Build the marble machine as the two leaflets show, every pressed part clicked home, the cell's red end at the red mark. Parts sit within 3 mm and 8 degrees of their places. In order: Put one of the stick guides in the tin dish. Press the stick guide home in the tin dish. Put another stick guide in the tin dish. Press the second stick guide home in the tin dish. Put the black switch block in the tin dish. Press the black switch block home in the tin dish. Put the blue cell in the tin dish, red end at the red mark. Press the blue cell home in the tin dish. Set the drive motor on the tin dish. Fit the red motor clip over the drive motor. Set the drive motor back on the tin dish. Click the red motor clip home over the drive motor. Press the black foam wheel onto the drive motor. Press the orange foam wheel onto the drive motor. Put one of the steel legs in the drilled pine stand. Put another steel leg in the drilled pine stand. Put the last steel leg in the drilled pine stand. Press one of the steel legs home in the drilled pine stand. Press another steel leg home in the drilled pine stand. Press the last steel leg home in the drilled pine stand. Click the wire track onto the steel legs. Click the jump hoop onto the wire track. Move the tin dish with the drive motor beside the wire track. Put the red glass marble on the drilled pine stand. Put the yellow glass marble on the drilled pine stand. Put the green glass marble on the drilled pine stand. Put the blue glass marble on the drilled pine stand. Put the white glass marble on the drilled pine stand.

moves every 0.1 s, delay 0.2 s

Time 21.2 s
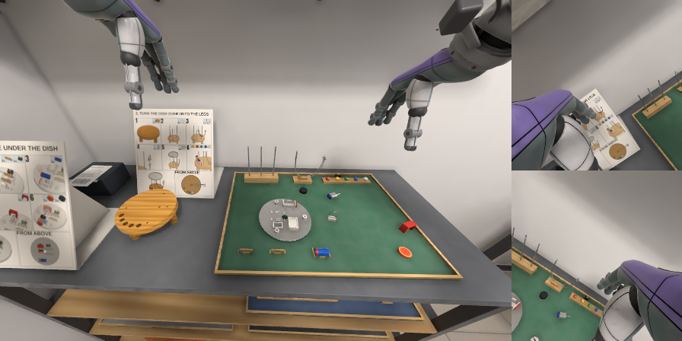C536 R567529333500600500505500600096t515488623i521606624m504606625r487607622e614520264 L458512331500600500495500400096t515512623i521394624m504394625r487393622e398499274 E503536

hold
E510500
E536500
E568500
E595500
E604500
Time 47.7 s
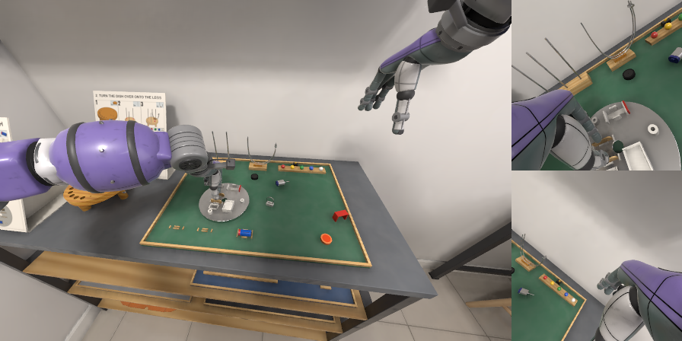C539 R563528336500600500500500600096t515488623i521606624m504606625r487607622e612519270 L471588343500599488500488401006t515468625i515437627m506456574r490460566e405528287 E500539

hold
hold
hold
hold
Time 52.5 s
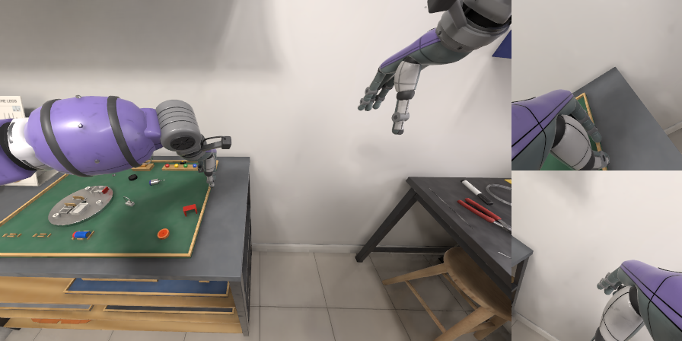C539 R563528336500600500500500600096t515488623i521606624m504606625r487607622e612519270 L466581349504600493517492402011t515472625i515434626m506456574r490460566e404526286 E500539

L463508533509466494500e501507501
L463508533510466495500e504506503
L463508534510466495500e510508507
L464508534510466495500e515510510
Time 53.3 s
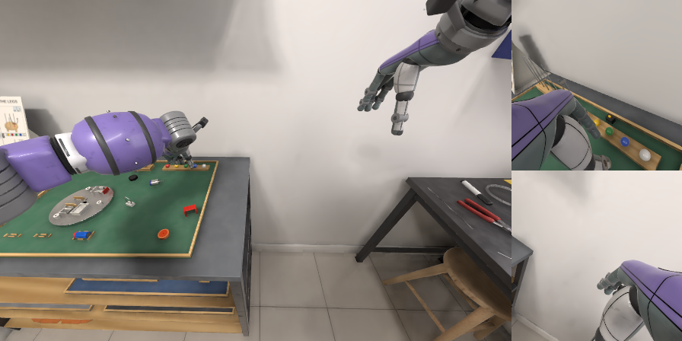C539 R563528336500600500500500600096t515488623i521606624m504606625r487607622e612519270 L433589381509595531595501469015t515475625i515432626m506456574r490460566e413534292 E500539

L484506515505484498500
L492501507503492499500
hold
hold
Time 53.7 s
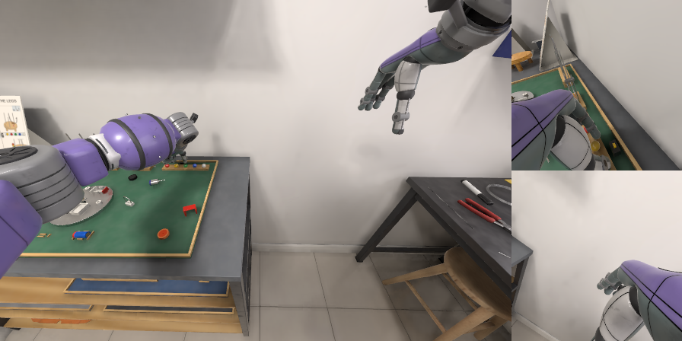C539 R563528336500600500500500600096t515488623i521606624m504606625r487607622e612519270 L426591387504592539599500490015t515475625i515432626m506456574r490460566e421537296 E500539

hold
L501503502
L501506505
L501509508
L500511510500499500500
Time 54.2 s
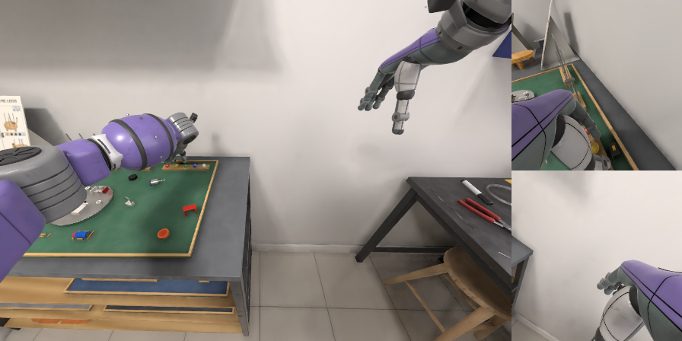C539 R563528336500600500500500600096t515488623i521606624m504606625r487607622e612519270 L426593388504592539599500490015t515475625i515432626m506456574r490460566e423538297 E500539

L501510509
L501507506
hold
hold
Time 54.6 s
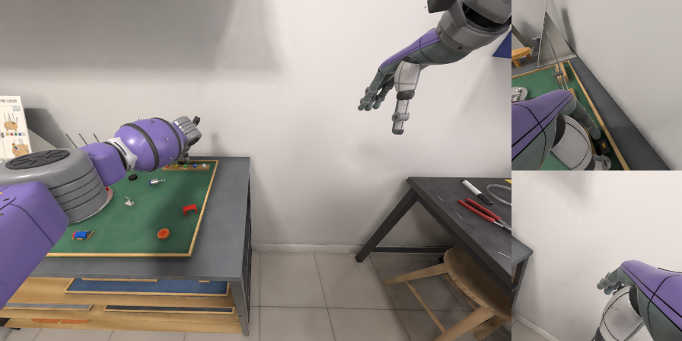C539 R563528336500600500500500600096t515488623i521606624m504606625r487607622e612519270 L427597391504592539600500490015t515475625i515432626m506456574r490460566e429541298 E500539

hold
Lt501494500i500504500
Lt500492500i500506500
Li500506500
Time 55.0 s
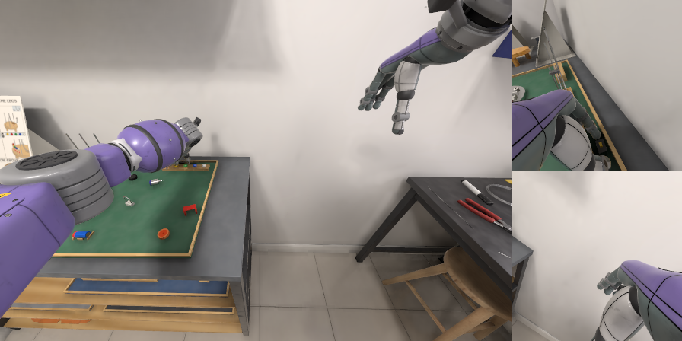C539 R563528336500600500500500600096t515488623i521606624m504606625r487607622e612519270 L427597392504592539600500490012t515472625i515434626m506456574r490460566e430541299 E500539

Lt500494500i500507500
Lt500495498i500505498
Lt501489496i502511496m500500498r500500498
L500501500t502483494i503516494m500500497r500500497
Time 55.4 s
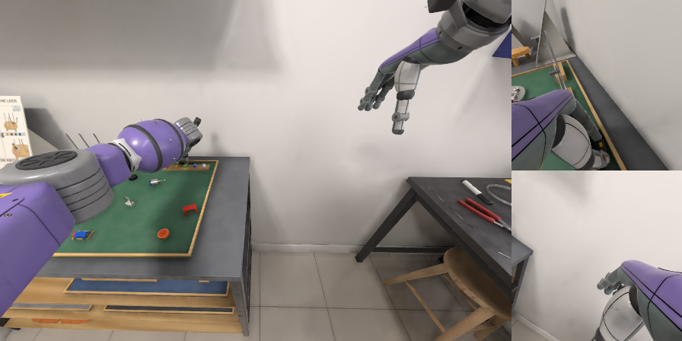C539 R563528336500600500500500600096t515488623i521606624m504606625r487607622e612519270 L427597392504592539600500491006t515468625i515437626m506456574r490460566e430541299 E500539

Lt502481494i503517494m500500497
L500499500t502482494m500500497r500500497
L500494500m500500497r500500497
L500490501m500500497
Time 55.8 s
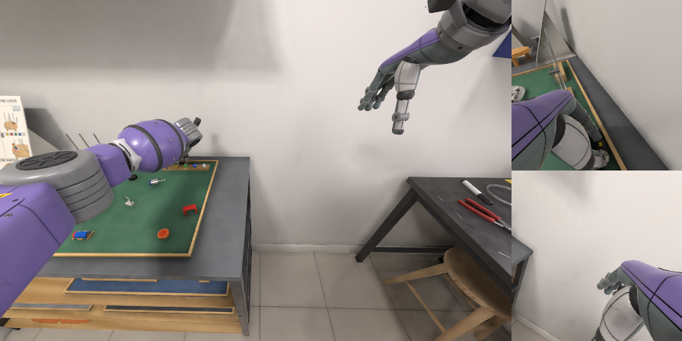C539 R563528336500600500500500600096t515488623i521606624m504606625r487607622e612519270 L427597391504592539600500490005t515467624i516438625m506456571r490460562e430541299 E500539

L500492500m500500497r500500497
L500497500
Lm500500497r500499497
hold
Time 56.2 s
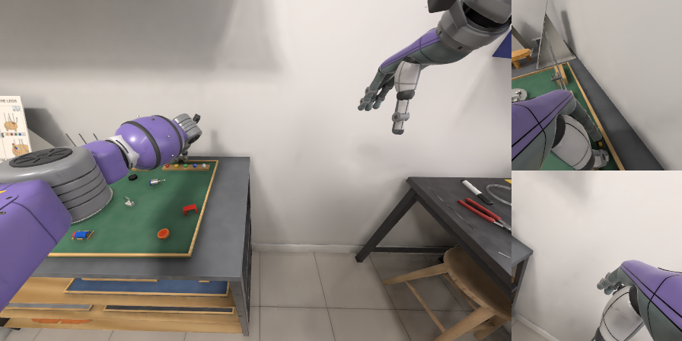C539 R563528336500600500500500600096t515488623i521606624m504606625r487607622e612519270 L426594392504592539600500491005t515467624i516438625m506456567r490459559e429539299 E500539

L500498500m500500497r500499498
L497489497
L493477494
L487459489m500499498r500499499
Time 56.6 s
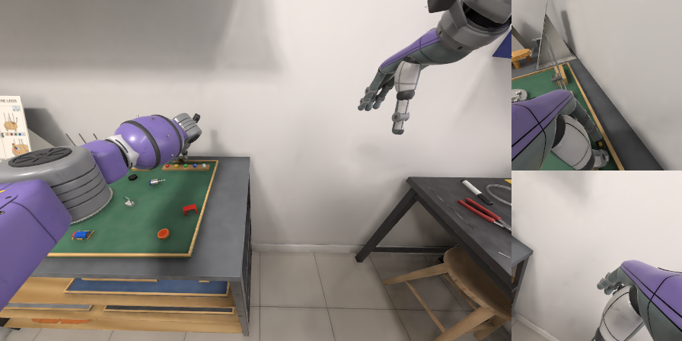C539 R563528336500600500500500600096t515488623i521606624m504606625r487607622e612519270 L426591391504592539600500491005t515467624i516438625m507456564r490458557e428539298 E500539

L481447483499500500500e468472489
L473451474499499500500e461473482
L464464466499499500500e455482474
L454480458498499500500e449491463
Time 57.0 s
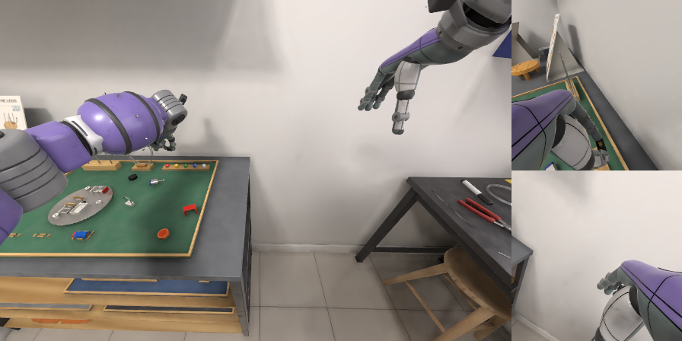C539 R563528336500600500500500600096t515488623i521606624m504606625r487607622e612519270 L418573384503592539600500491005t515467624i516438625m507455563r490457556e414529293 E500539

L449494453498499500500e450497457
L445500449498499500500e452500451
L445501449498499500500e458501448
L445501449498499500500e464501446
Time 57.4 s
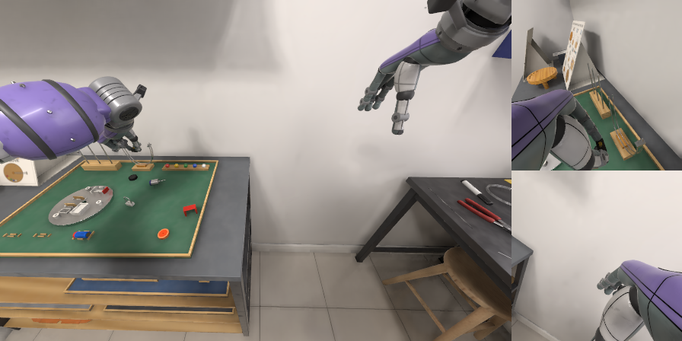C539 R563528337500600500500500600096t515488623i521606624m504606625r487607622e612519270 L397568364502593538600501493005t515467624i516438625m507455562r490457556e392527275 E500539

L445502450498498500500
L451508455
L455519459
L464537467499499500500
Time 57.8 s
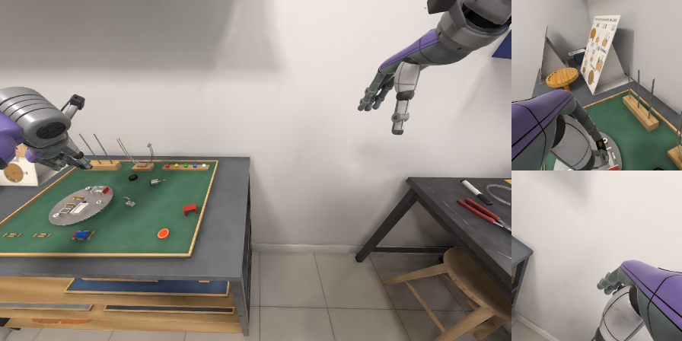C539 R563528337500600500500500600096t515488623i521606624m504606625r487607622e612519270 L374569343501593536600501495005t515467624i516438625m507455562r490457556e379528251 E500539

L474550476
L485543486
L491529491
L495514495
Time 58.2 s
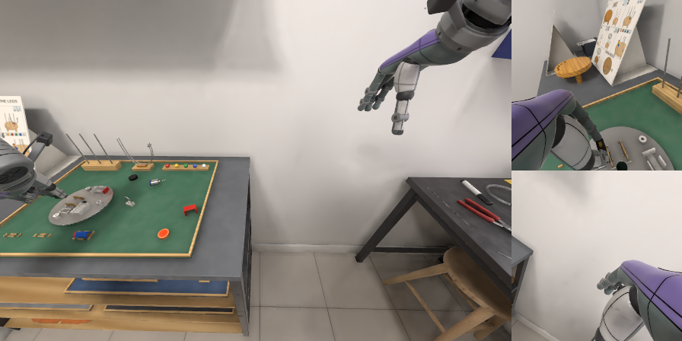C539 R563528337500600500500500600096t515488623i521606624m504606625r487607622e612519270 L362587332501594535600501495005t515467624i516438625m507455562r490457556e376530240 E500539

L498504498
hold
hold
L501502500
L500505500
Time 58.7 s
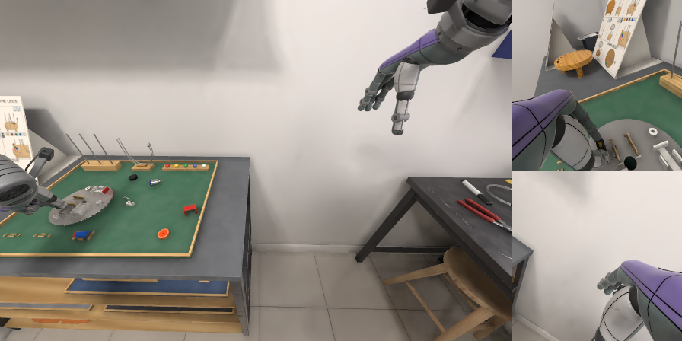C539 R563528337500600500500500600096t515488623i521606624m504606625r487607622e612519270 L361590331501594535600501495005t515467624i516438625m507455562r490457556e376531239 E500539

L500507500499500499500
L500507500
L500506500500500500500
L500505500
